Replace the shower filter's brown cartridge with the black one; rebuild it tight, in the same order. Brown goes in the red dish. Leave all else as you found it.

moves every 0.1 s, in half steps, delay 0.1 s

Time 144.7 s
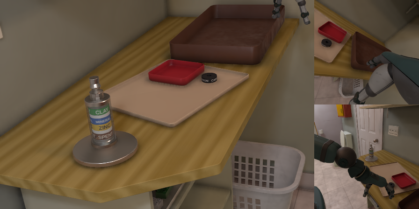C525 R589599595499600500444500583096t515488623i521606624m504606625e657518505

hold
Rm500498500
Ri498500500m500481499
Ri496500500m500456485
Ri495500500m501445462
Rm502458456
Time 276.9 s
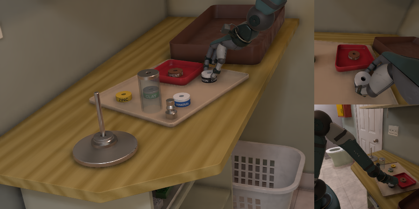C525 R527634589455588484467500594026t515517625i515571625m507544563e606520538

Rt500512498i502488498
Rt500504499i501496499
Rt500499500i500501500
Rt500497500i499503500
Rt500495500i499505500
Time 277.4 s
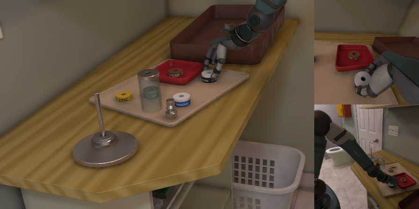C525 R527634589455588484467500594027t515516624i515572625m507544563e606520538

Rt500491500i500512500m500499505
Rt500495500i500510500m500498507
Rt500498500m500499508
Ri500501500m500500506
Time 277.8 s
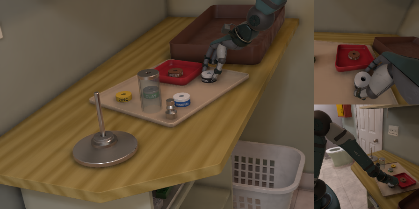C525 R527634589455588484467500594037t515510624i515581625m507544566e606520538

Rm500501504
hold
hold
R500510500m500500501
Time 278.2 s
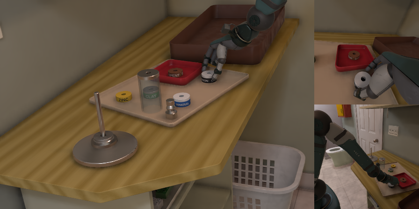C525 R527634589455588484467500594039t515509624i515584625m507543573e606520538

R501520498
hold
R500504500
hold
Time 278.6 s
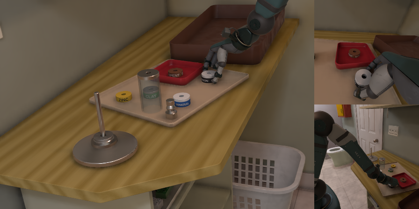C525 R527637589455588484467500594039t515509624i515584625m507543574e604521539

hold
R500500500t500505500i500495500
hold
Ri500495500
Rt500504500i501495500
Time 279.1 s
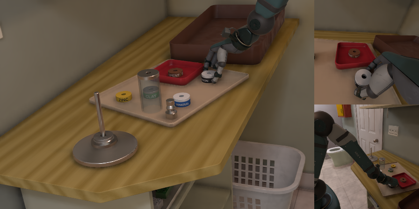C525 R527637589455588484467500594034t515512624i515580625m507543574e604521539

Ri501495500
Rt500504500i500495500
Rt500504500i500495500
Rt500500499i500499500
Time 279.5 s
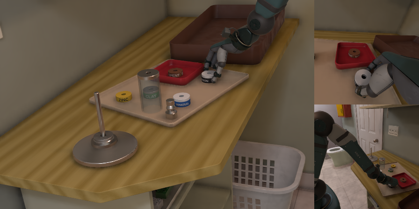C525 R527637589455588484467500594028t515516624i515575625m507543574e604521539

Rt500506499i500494499m500500499
Rt501512498i501488497m500500497
Rt501516498i502485497
Rm500500497
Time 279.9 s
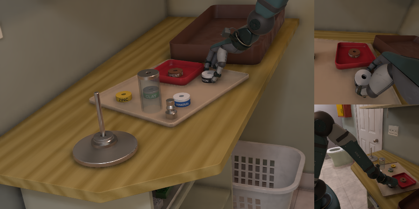C525 R527637589455588484467500594026t515517624i515573625m507543573e604521539

R500490500t501517497i502485497m500500497
R500472500m500500497
R499446498m500500497
R497420497m500500497
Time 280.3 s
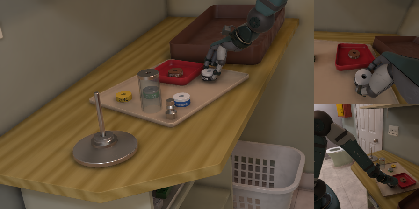C525 R527635589455588484467500594025t515518624i516573625m507543570e606520538

R496404493500498500500
R493396490500496500500m500500497
R487392483500494500500
R481394478500492500500
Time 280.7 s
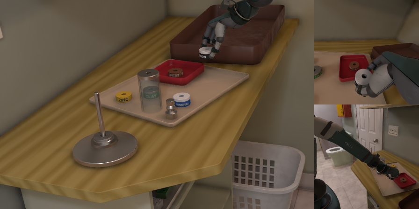C525 R526614588455588484466500594025t515518624i516573625m507543566e618517528

R475398472500492500500m500501498
R470402463500490500500
R464408454500486500500
R458414448500484500500
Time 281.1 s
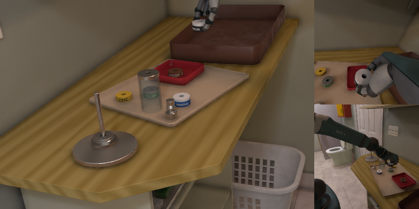C525 R521592582456588481460500592025t515518624i516573625m507544563e627516521

R449422440500482500500
R445432433498482501500
R441442425498480501500
R437452420500478500500
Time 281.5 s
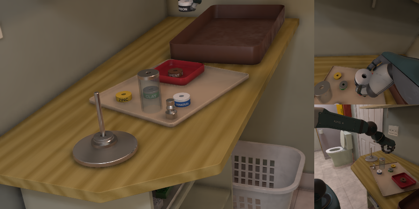C525 R511574570459588475449500586025t515518624i516573625m507544563e628516520

R434462417501478502500
R431472414499478502500
R431478412498478501500
R430486410498478501500
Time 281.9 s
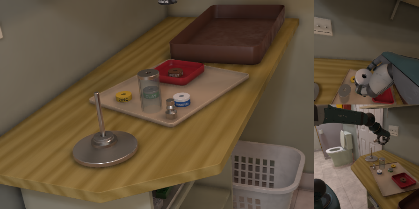C525 R498565552464588469435500576025t515518624i516573625m507544563e622516522

R432492409498480501500
R433496411499480502500
R433502413501482502500
R434508415498482501500
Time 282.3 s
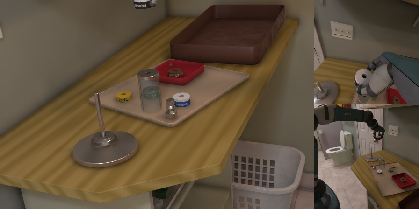C525 R483563534469588464424500565025t515518624i516573625m507544563e611517523

R437514418498484501500
R440520422499486502500
R443528425499486502500
R446536430499488502500
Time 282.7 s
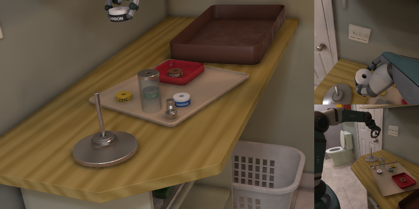C525 R470566516474588460417500556025t515518624i516573625m507544563e598521522

R453544437498490501500
R459554445500492500500
R466562454501492502500
R474568466501494502500
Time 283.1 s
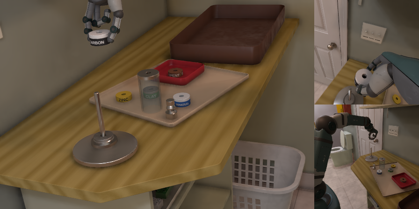C525 R459575503477588458413500549025t515518624i516573625m507544563e586526519

R483570476
R489572484498498501500
R495564491
R499550496
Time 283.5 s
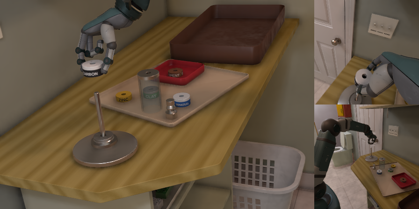C525 R455591497478588458411500546025t515518624i516573625m507544563e580530517

R500532500500500500500
hold
hold
hold
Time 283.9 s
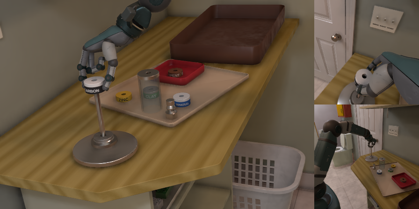C525 R455598496478588457411500546025t515518624i516573625m507544563e578531516

hold
R500500500
R502502499
R501504498
R501506498
